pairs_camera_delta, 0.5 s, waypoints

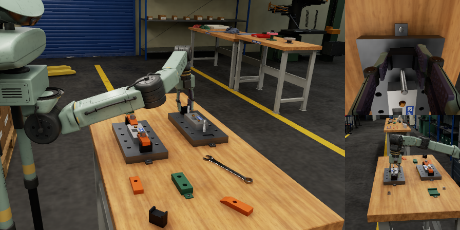R 57 -39 1460, 5 93 38, 94 -16 29, 41. Base. Camera 540, 3 -94 -35

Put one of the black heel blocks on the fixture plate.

position x=+0 y=+4 z=+1 rotation rx=-1.4 ry=-1.4 rz=+3.7 grip=-9 | base forward=+0 left=+0 turn_left=+0.0
